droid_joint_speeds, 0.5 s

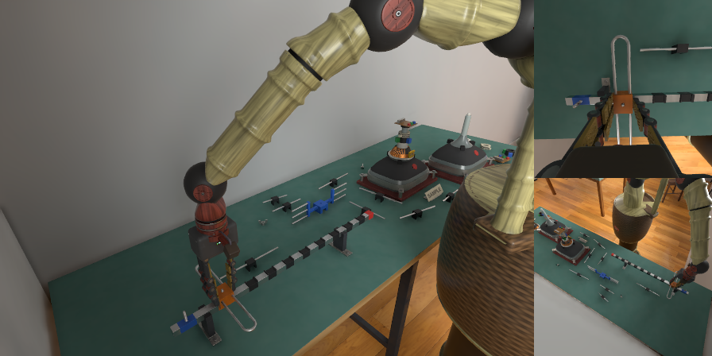R joints -78 50 24 63 0 43 55, 183 704 869, 0 1 -100, 38 -93 -1, 37. Torso joints 324. Base. Camera -366 716 1432, 86 -21 -47, -26 -96 -5

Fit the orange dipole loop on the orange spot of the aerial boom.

[0.00, 0.04, 0.00, -0.03, 0.00, -0.02, 0.00, 0.78, 0.000, 0.000, 0.000, 0.000]
